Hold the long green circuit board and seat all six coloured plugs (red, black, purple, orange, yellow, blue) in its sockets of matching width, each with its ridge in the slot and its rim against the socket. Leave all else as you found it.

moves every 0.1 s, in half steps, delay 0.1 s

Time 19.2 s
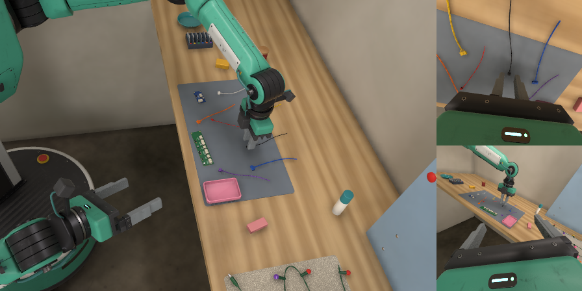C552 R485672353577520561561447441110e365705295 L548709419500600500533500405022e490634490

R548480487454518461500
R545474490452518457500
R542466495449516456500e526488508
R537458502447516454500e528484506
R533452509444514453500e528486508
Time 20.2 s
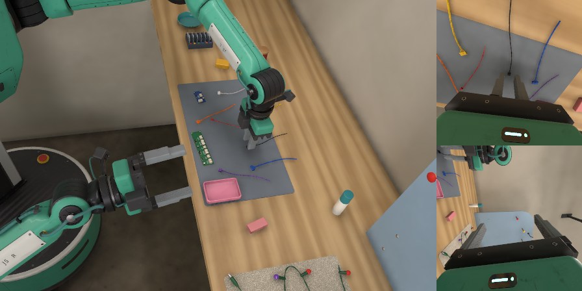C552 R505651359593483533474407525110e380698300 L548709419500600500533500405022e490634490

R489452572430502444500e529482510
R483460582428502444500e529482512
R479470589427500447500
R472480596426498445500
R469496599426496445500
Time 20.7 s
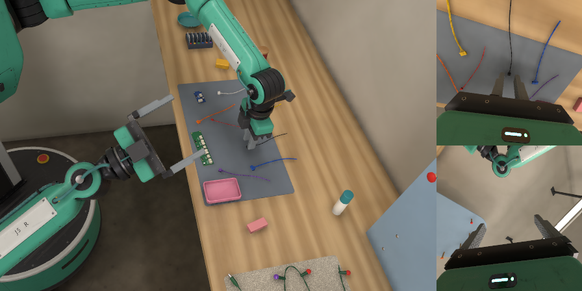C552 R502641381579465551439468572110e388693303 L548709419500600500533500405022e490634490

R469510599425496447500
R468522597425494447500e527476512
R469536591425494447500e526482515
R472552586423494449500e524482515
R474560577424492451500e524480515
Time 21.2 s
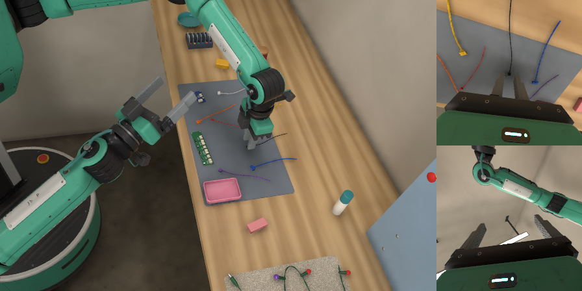C552 R494647408559475577441553562110e395687306 L548709419500600500533500405022e490634490

R478570566424492451500e524482517
R485574554426492453500e522482516
R493576541426492455500e522482516
R496576530429492456500e522480516
R502576518432492460500e520482514
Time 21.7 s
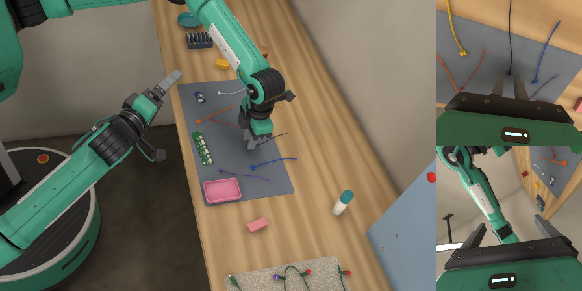C552 R490666423549507587472596508110e400682309 L548709419500600500533500405022e490634490

R508570508432494462500e518484516
R512566499434496463500e518484516
R516558490439496464500e515484513
R519552484441496466500e515484513
R522542479444496469500e515482513
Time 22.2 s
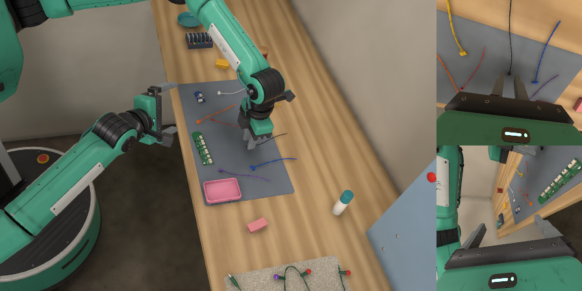C552 R494687424554542573512582444110e405676313 L548709419500600500533500405022e490634490

R523534476446496471500e515482513
R523526476451498472500e513484512
R521518475456500475500e510486510
R521514473458500477500e511488512
R521508475462500478500e511488512
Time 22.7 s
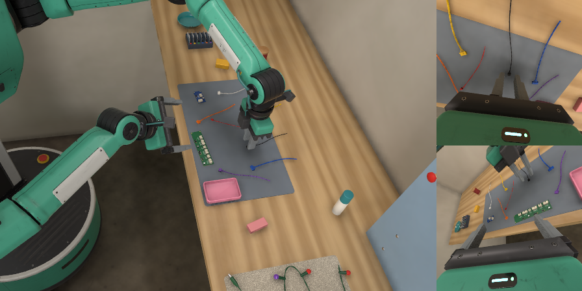C552 R501695418566556550530541414110e408672316 L548709419500600500533500405022e490634490

R518504478467500481500e508490508
R516500480472500484500e508490508
R513498483475500487500e506494507
R511496483479502488500
R507496486483502489500
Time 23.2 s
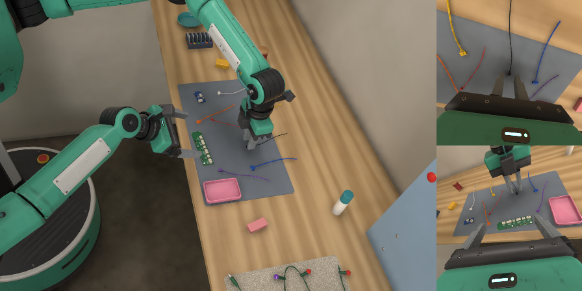C552 R507697412575556534535510407110e410669318 L548709419500600500533500405022e490634490

R504496491488500492500
R503496495493500495500
hold
R498498498
R498498498500500498500
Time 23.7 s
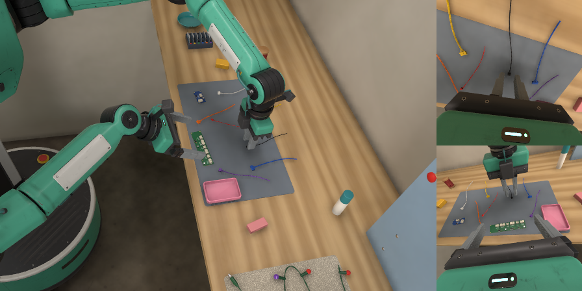C552 R508696410578555529534500406110e411668318 L548709419500600500533500405022e490634490

hold
R496498501500500500500
R498502500500500500494 L500500500500500500494
R503516505 L509510504500502500500
R508528508500500500494 L511516506500502500497
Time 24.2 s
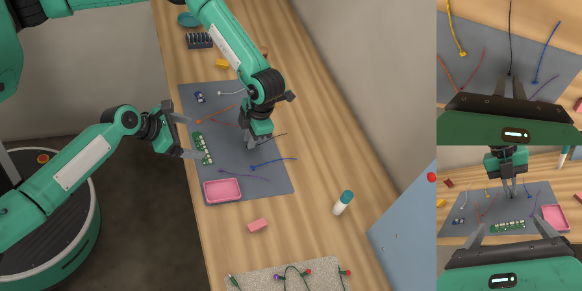C552 R509697410579554529534500406104e411669318 L548709420500600500533500405016e490634490

R510534510500500500494 L507516503
R508534508500500500494 L500508502
R506530507500500500494 L498502500
R505522505500500500494
R501510504500500500494
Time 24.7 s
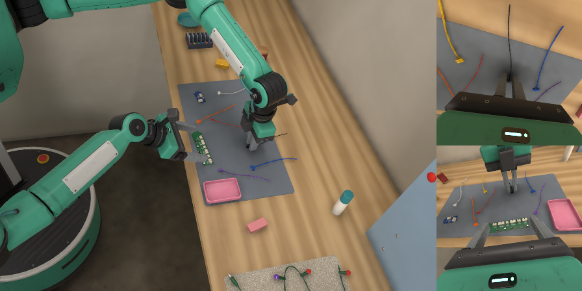C552 R512707413578555529535500406089e412675323 L550713420500600500532500405013e491636489

R498500500500500500496
hold
R498498500 L496496499500502500496
hold
L498496500500500500496
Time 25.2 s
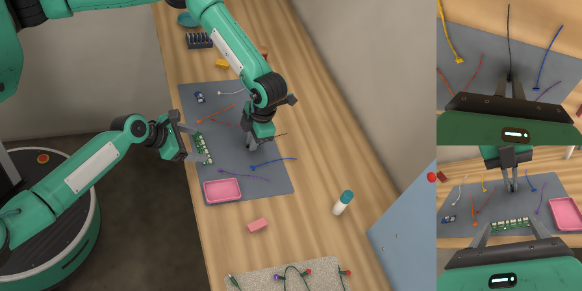C552 R512707413578555529535500406085e412676323 L550713420500600500531500405008e491636489

L498498500500500500497
hold
R498498498
hold
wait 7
R496496499 L495496497
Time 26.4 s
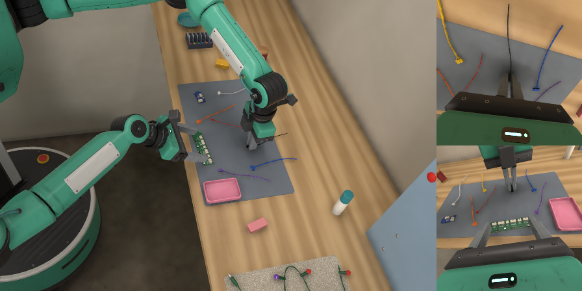C552 R512707413578555529535500406085e412676323 L550713420500600500531500405007e491637489

hold
R496496499
hold
hold
R507512505 L487472495
R514524507 L468448487
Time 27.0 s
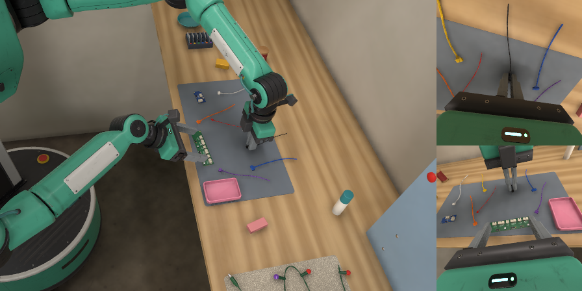C552 R512707413578555529534500406085e412676324 L549712420499600500531500405007e490635489

R512522508 L439452475e493468508
R507512505 L412472464502498500500e493470506
R502510502 L401482460e494474501
R500510500 L410490465
R500510500 L442512478500498502500
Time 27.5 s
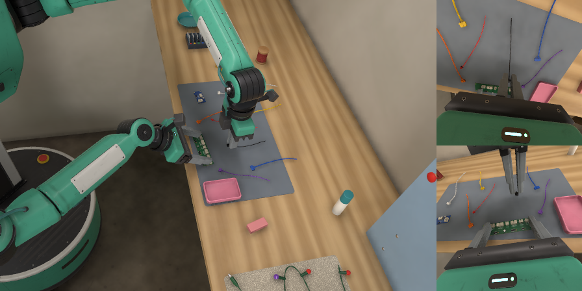C552 R515712415578555529535500406085e412678327 L532704412501600500532500405007e489628492

R500514500 L477536491498496502500
R500516500 L496538499
L500526502500498500500
L500512500500498500500
L498506498
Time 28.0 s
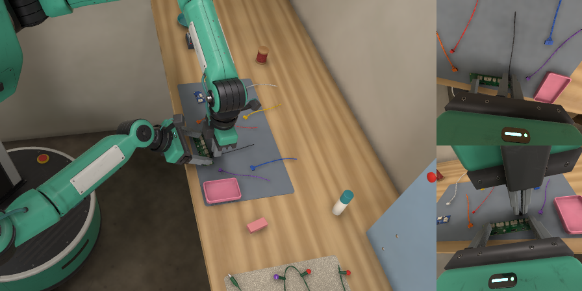C552 R515712415579554529534500406085e412679327 L525710410500600500534500406007e489630491

hold
L500502500
hold
hold
hold
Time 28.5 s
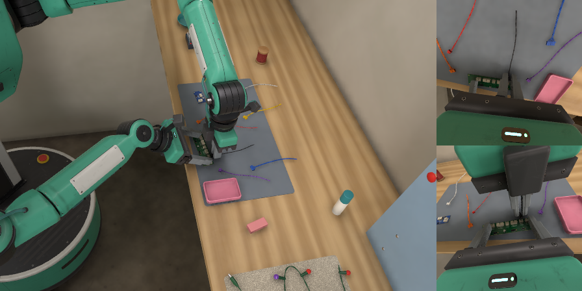C552 R515712415579553529534500406085e412679327 L525711409500600500534500406007e489631491

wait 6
L500500500
hold
L500500500
hold
hold
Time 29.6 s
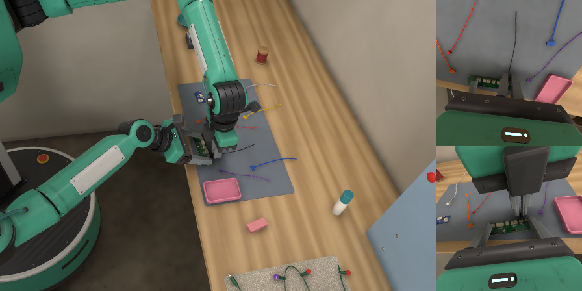C552 R515712415579553529534500406085e412679327 L525712410500600500534500406007e489631491

L498502500498498502500
L496504501499498504500
L496502501499498504500
hold
L498500500
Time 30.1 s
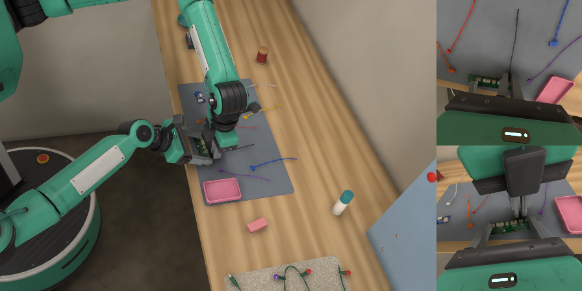C552 R515712415579553529534500406085e412679327 L525712410497600499536500407007e489632491

L498500500500500500504
hold
L498498498
L498496498502500498500
L500492500501500496507
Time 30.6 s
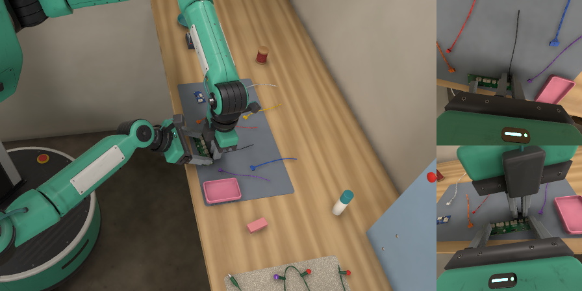C552 R515712415579553529534500406085e412679327 L525712410498600499536500407011e489632491

L504492501501500496500
L509492504
L507496503502500498500
hold
hold
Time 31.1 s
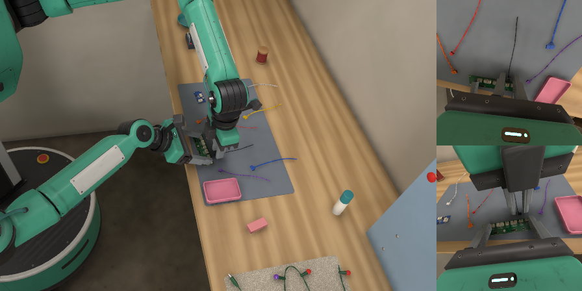C552 R515712415579553529535500406085e412679327 L526711410500600500536500407018e489631492

hold
L504502499500500500495
L508506498
L504508499
L500508500
hold
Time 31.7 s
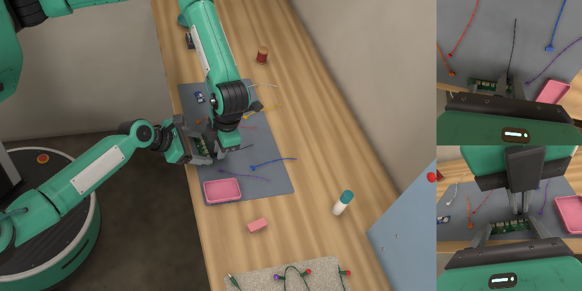C552 R515712415579553529535500406085e412679327 L527712410500600500536500407013e489632491

hold
L500500500500500500496
hold
L498500498500500500497
L498498498
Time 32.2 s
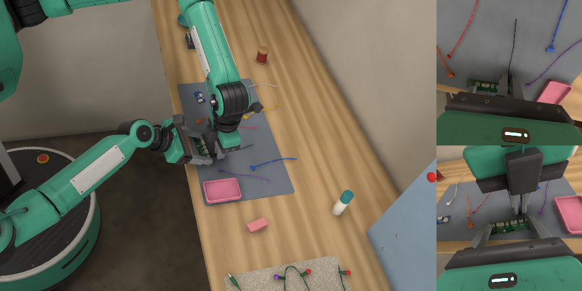C552 R515712415579553529535500406085e412679327 L528713410500600500536500407007e490632491

hold
hold
L500486500
L498470500500502500500
L487462495500504500500
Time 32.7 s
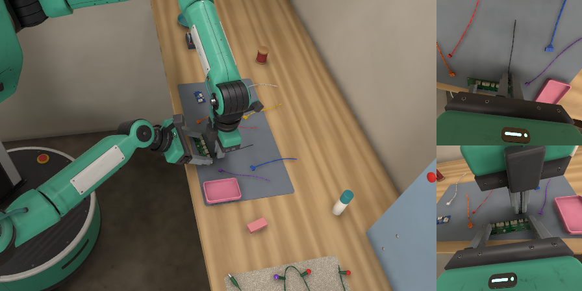C552 R515712415579553529535500406085e412679327 L527711410500600500536500407007e489631491

L478466493500504500500
L485494497
L498524502500498500500
L504532501500496500500
L502520500500496500500
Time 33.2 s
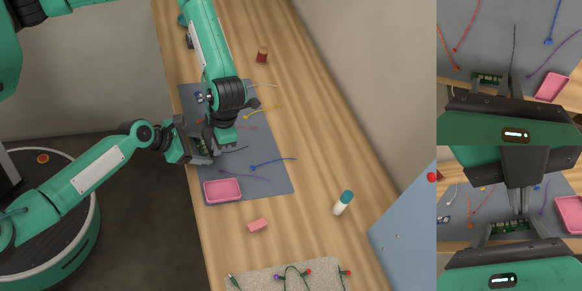C552 R515712415579553529535500406085e412679327 L525710410500600500535500406007e489631492

L498510500
L498506500
hold
hold
L500500498
hold
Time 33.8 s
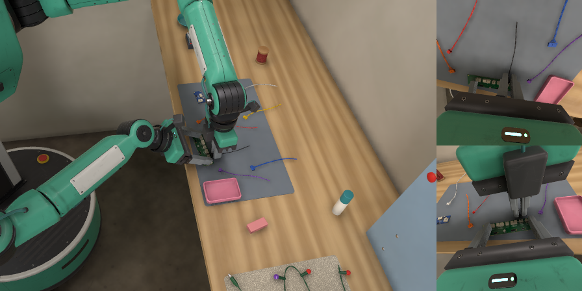C552 R515712415579553529535500406085e412679327 L525712410500600500536500407007e489632492

hold
hold
L498500500
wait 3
L498498500497500507500
L498498500495502513500
L498500500496502511500
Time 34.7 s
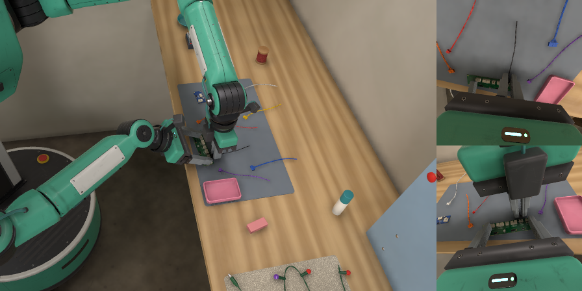C552 R515712415579553529535500406085e412679327 L525712410497600498536500407007e490633492

L496502501499500504500
L498500498
L498498498500500500504
hold
hold
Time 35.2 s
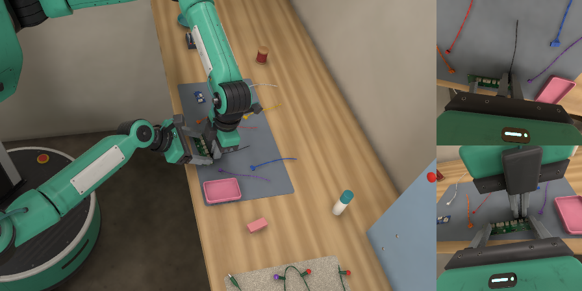C552 R515712415579553529535500406085e412679327 L525713410493600497535500406011e490634492

L498496500503498495500e500488490
L498492500504498491507
L504490501504500491500
L511492504503500493500
L507496503501498496500
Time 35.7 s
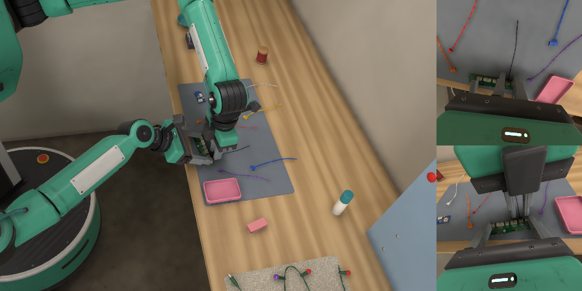C552 R515712415579553529535500406085e412679327 L525711410499600500536500407018e489630491

hold
hold
L500498500
L500498500500500500482
hold
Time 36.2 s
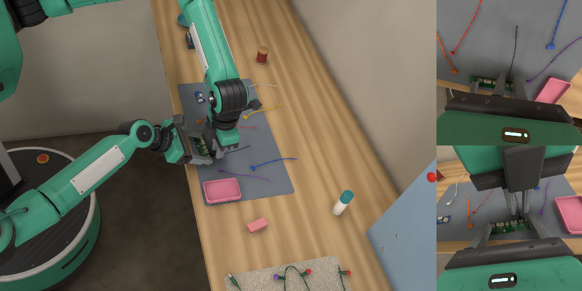C552 R515712415579553529535500406085e412679327 L526711410500600500536500407006e489630491

hold
hold
L498500500
L498504500
L498510500
L500510498
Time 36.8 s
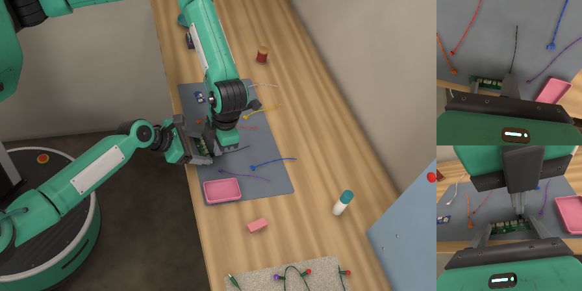C552 R515712415579553529535500406085e412679327 L526712411500600500536500407000e489631492

L498506498
L496504499
L494502499
L493498497
L493496497
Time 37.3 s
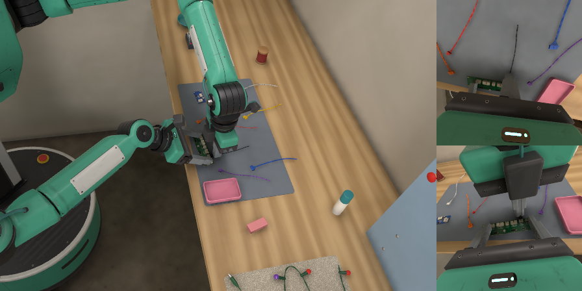C552 R515712415579553529535500406085e412679327 L525713410500600500536500407000e489631491

L493496497
L493496497
L493496497
L493498497
L491502498
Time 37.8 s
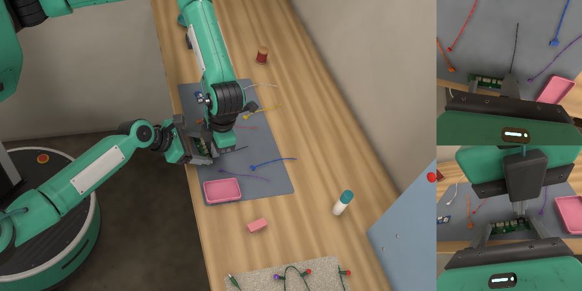C552 R515712415579553529535500406085e412679327 L524712410500600500536500407000e489631491

L489504496
L487504497
L485506495
L484506493
L482506494
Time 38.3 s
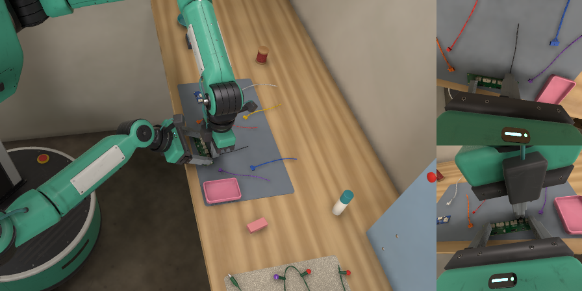C552 R515712415579553529535500406085e412679327 L524713410501600500537499407000e489631492

hold
hold
L489502496
L498498498
L502492502
L507488503498502502520
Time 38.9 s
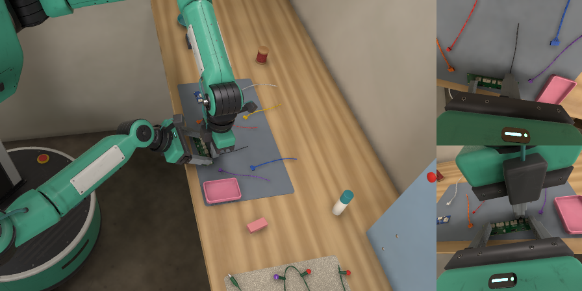C552 R515712415579553529534500406085e412680327 L524713410501600500536500407000e489631491

L507486503
L504488501
R497516497 L502492500
hold
hold
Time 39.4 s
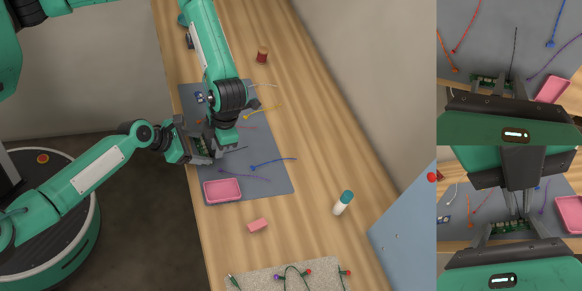C552 R515712415579553529535500406085e412679327 L526710410500600500536500407020e489630492

R498516498
Re502494502
hold
hold
L491504496502500500494
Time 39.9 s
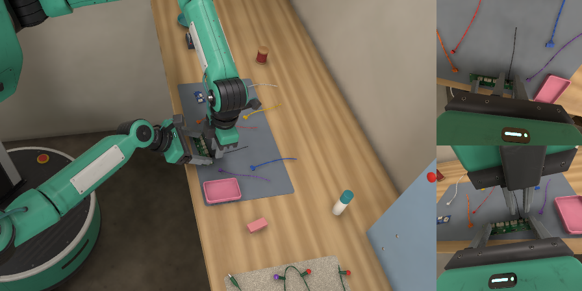C552 R515712415579553529535500406085e412678327 L526710410500600500536500407020e489630492

L482510492
L486514493500500500500
L493512497
hold
hold
